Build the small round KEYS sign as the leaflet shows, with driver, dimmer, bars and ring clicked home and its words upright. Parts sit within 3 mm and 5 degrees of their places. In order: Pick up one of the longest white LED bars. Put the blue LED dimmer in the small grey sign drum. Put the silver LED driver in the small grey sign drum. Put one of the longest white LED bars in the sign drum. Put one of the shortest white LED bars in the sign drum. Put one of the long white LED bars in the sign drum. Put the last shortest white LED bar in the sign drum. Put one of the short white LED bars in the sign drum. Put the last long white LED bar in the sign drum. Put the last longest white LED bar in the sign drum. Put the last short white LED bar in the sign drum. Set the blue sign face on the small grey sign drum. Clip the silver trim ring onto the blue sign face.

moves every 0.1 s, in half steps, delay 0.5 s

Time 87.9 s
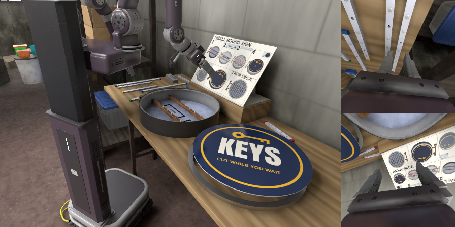C527 R542565485566568532464492593094e492458474 L434613612526595516449500586032e398498576

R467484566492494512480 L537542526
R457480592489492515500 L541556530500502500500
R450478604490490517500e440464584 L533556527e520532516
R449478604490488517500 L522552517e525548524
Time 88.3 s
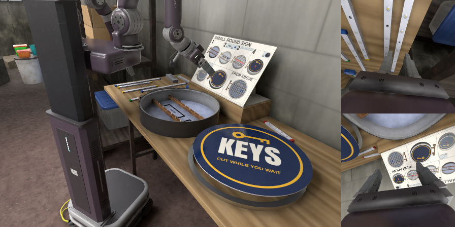C527 R542565486566568531464493593094e492458474 L434613613527595516449500586032e398498576

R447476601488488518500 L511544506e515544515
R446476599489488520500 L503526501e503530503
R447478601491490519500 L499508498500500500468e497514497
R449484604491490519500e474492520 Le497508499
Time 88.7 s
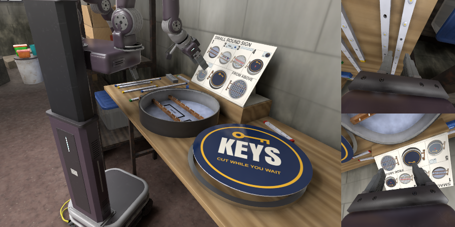C527 R535562500559575530460495592074e488452484 L441622617526595516450500587032e403505581

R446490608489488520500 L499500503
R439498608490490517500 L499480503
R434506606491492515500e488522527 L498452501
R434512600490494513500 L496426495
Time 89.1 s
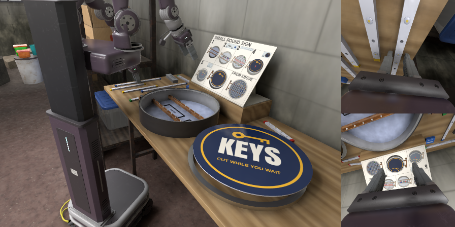C527 R525557522546585527454497589074e473445498 L443629619527595516450500587027e407513584

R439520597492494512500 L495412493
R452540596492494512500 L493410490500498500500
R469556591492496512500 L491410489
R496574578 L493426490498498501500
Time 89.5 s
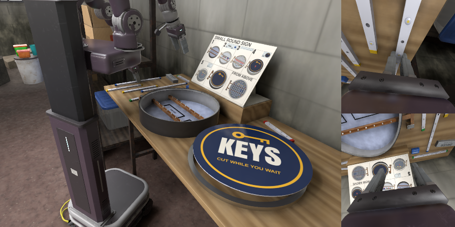C527 R514556544533592522449498586074e464447502 L443627619526595515450500587017e407512584

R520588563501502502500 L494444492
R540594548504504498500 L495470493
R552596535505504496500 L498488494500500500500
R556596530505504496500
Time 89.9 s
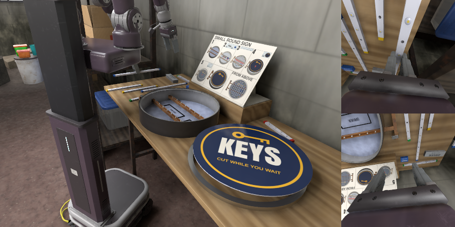C527 R503562564524596516446500584074e467451515 L442609618527595516449499586017e405496582

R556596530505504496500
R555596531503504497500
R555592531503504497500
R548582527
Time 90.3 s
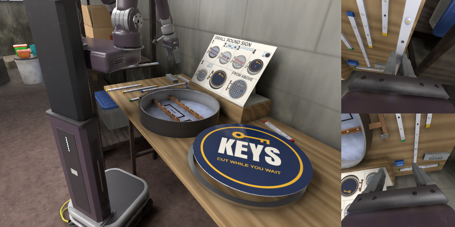C527 R508580577523596514448500585074e475465534 L441599617526595516449500586017e404484580

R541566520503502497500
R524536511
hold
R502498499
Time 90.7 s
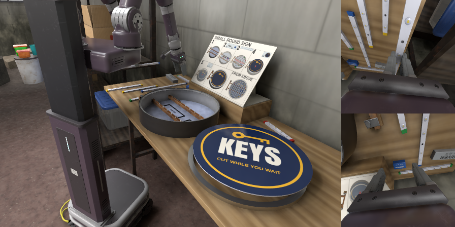C527 R520601584525596514450500587074e484484544 L442599617526595516449500586017e404484580

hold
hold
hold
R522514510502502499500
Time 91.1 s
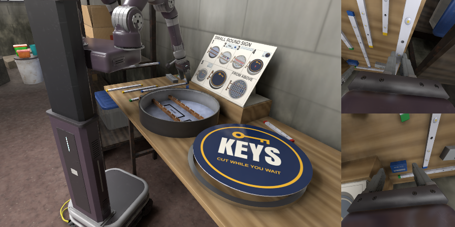C527 R527613588526595514451500587074e490499548 L442599617526595516449500586017e404484580

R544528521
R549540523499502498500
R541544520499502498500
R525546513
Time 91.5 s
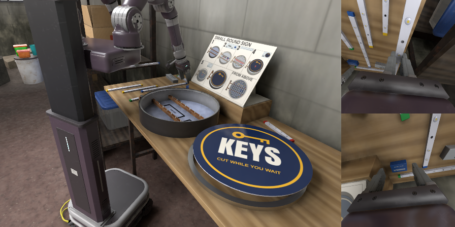C527 R527613588527595515451500587074e490499548 L442599617526595516449500586017e404484580

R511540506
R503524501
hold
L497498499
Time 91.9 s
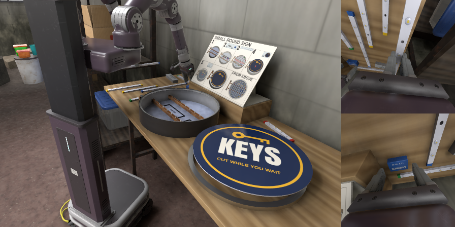C527 R535619592527595514453500588074e495506551 L442599617526595516449500586017e404484580

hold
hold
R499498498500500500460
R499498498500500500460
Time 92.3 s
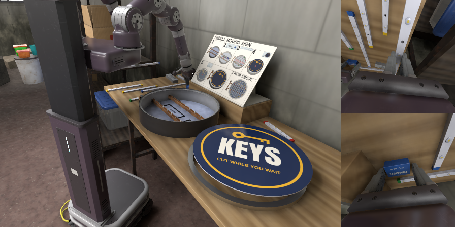C527 R538627593528595514453500588074e497515553 L442599617526595516449500586017e404484580

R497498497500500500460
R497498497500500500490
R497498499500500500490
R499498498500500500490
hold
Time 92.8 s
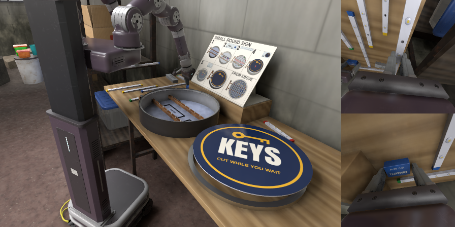C527 R538627593528595514453500588059e497515553 L442599617526595516449500586017e404484580

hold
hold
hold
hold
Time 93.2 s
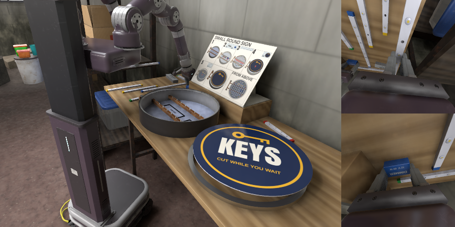C527 R538627593528595514453500588059e497515553 L442599617526595516449500586017e404484580

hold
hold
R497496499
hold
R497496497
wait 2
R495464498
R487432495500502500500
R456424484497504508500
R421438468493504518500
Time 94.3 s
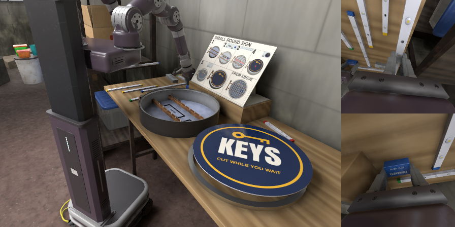C527 R537626593528595514453500588059e497515552 L442599617526595516449500586017e404484580

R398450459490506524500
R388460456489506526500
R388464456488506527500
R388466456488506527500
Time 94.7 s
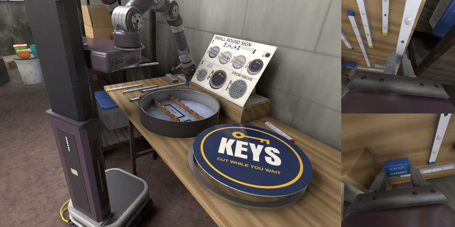C527 R536618592527595514454500589059e496508552 L442599617526595516449500586017e404484580

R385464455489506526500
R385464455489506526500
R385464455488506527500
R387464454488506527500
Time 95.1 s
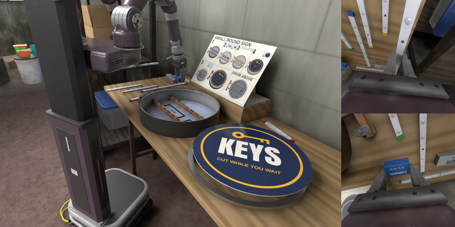C527 R515608584512599507457499590059e490492551 L441599617526595516449500586017e404484580

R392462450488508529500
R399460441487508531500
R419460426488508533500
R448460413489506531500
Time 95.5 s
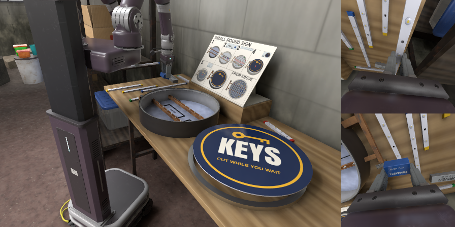C527 R491601576495600500462498592059e482481550 L441599617526595516449500586017e404484580

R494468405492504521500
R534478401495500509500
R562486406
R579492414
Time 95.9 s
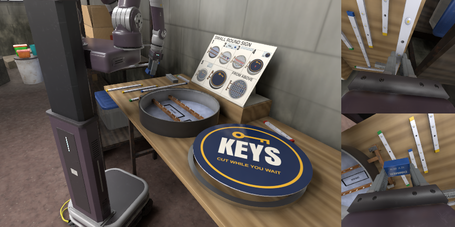C527 R470593565475597492467499594059e475474546 L441599617526595516449500586017e404484580

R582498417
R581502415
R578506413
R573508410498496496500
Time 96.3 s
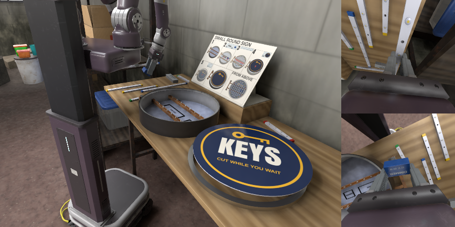C527 R471588545463592489469499595059e480469536 L441599617526595516449500586017e404484580

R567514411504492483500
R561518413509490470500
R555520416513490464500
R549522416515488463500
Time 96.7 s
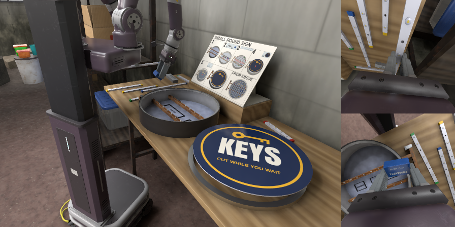C527 R488588528463592489469499595059e492468524 L442599617526595516449500586017e404484580

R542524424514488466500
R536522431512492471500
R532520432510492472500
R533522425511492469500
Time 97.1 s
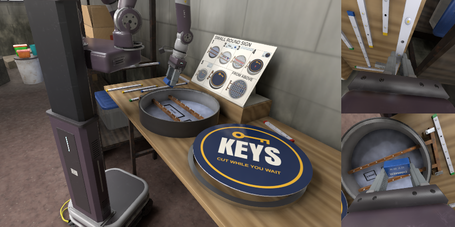C527 R504592507479598494464498593059e500468507 L442599617526595516449500586017e404484580

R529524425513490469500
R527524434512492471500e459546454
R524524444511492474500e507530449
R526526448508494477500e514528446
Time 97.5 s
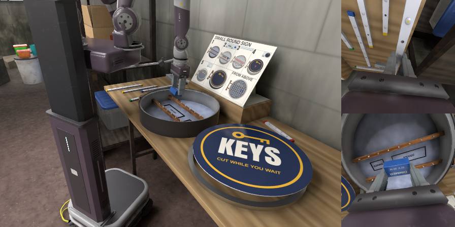C527 R512596494498600502458497590059e500470495 L442599617526595516449500586017e404484580

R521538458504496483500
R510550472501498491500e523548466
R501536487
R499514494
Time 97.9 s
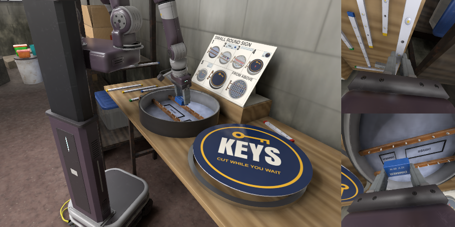C527 R517601480518598512451498587059e483480484 L441599617526595516449500586017e404484580

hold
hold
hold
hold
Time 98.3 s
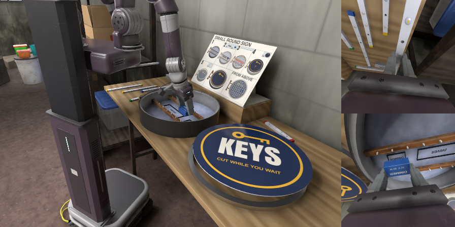C527 R521610473527595516448500586059e487488475 L442599616526595516449500586017e404484580

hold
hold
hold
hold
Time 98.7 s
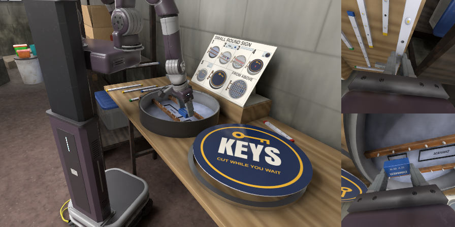C527 R521611472527595516449500586059e488490474 L442599616526595516449500586017e404484580

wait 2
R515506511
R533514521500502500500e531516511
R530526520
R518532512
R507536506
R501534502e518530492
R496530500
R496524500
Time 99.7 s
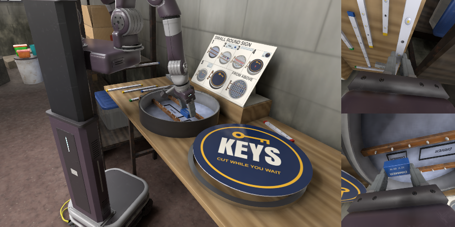C527 R525613474527595516449500586059e491492475 L441599616526595516449500586017e404484580

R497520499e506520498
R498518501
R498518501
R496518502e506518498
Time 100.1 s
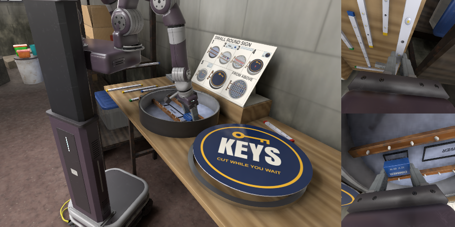C527 R528621476527595516449500586059e495499475 L442599616526595516449500586017e404484580

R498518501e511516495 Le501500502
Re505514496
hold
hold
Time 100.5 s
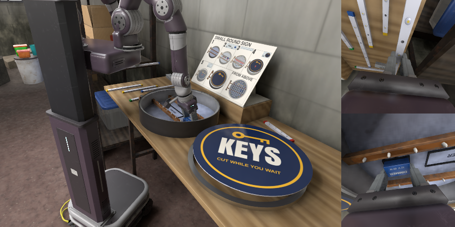C527 R528626476527595515449500586059e497503474 L442599616526595516449500586017e404484580

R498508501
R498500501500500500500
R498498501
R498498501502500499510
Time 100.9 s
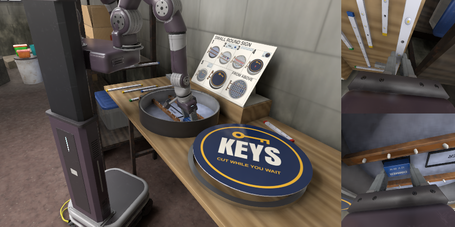C527 R527626476528595515449501586059e498504474 L441599617526595516449500586017e404484580

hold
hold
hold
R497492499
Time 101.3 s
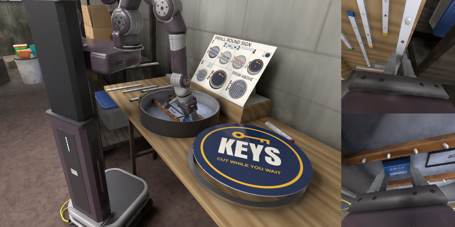C527 R527626476528595515449501586059e497504474 L442599616526595516449500586017e404484580

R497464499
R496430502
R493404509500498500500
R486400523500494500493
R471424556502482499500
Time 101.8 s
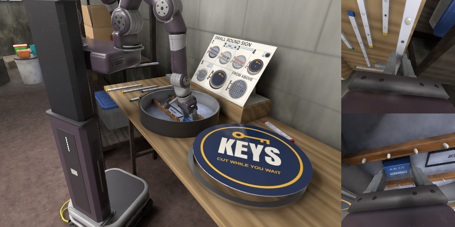C527 R528626476528595516449501586069e497504474 L442599616526595516449500586017e404484580

R456456586502470499500
R448478602504466498500e477474553
R446486608504464498500e485482552
R447488610504464498500e489486557
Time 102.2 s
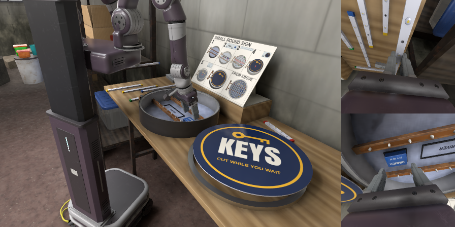C527 R527613476528595516449501586069e495491475 L442599616526595516449500586017e404484580

R447492611504464498500e483490562
R452492612504464498500e478496561
R459494613504464498500e483498562
R464494615506466499500e494498563
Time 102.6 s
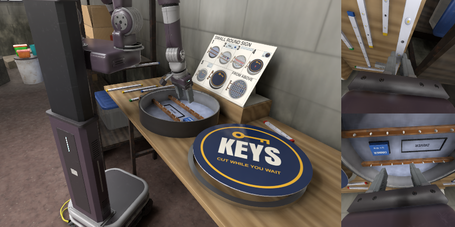C527 R520602492526594520435501576062e488480485 L441599616526595516449500586017e404484580

R469496615506466499500
R476498617504468500500
R480500617504468500500
R483502618504466500500
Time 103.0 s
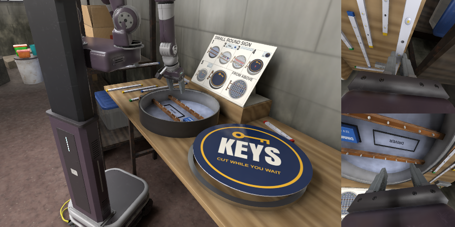C527 R509600518520594528417501555062e483478501 L442599617526595516449500586017e404484580

R485504619504466500500
R490504619504468500500
R493506618506470499500
R497508616506470499500
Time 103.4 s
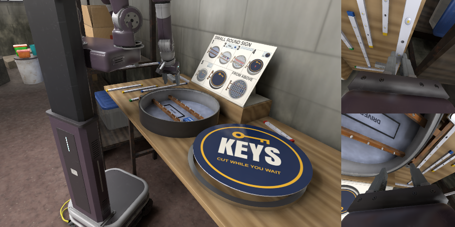C527 R503600543513593533406501535062e481479515 L442599617526595516449500586017e404484580

R503510616504472500500
R508514616503472501500
R511516617504474500500
R512516616504474500500
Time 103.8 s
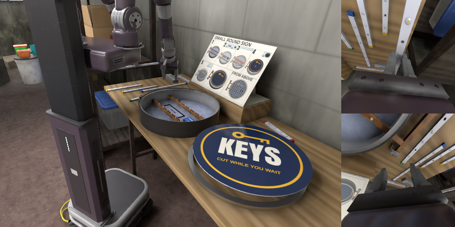C527 R501601565506593537401501515062e483481527 L442599617526595516449500586017e404484580

R512516615504474500500
R513516614504474500500
R513516612504474500500
R513514597504478500500
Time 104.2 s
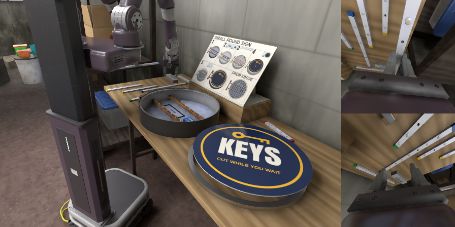C527 R502604589498592539400500494062e488486545 L441599617526595516449500586017e404484580

R510510576504482498500
R505504543502490499500
R501500517502496499500
hold
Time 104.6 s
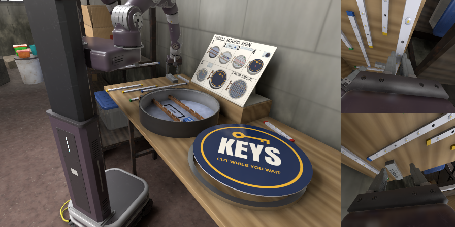C527 R505608614489591540403500475062e492495560 L442599617526595516449500586017e404484580

hold
R493516525
R489536550
R485550556499500498500
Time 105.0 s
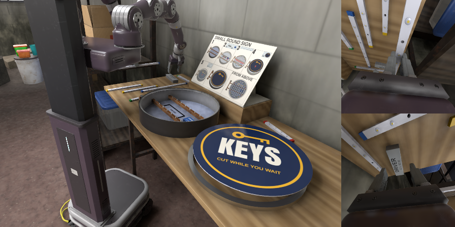C527 R507610630484591539407499463062e493508565 L442599617526595516449500586017e404484580

R486552549
R492550532e482614493
R495544513
R497526503
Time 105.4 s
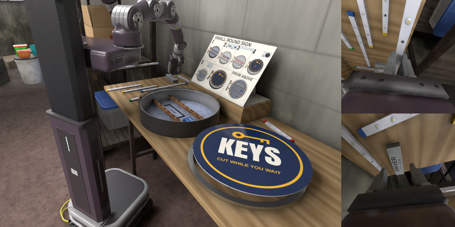C527 R507611632484590540407500462062e492511565 L441599616526595516449500586017e404484580

R499506498
hold
R499498498
hold
